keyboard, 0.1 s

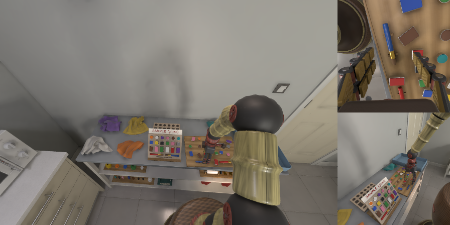R 262 857 438, 1 100 0, 17 0 98, 73. Base. Camera 1743, 0 69 72, 100 0 0

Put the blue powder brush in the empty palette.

> a4 f6 s2 q3 x40
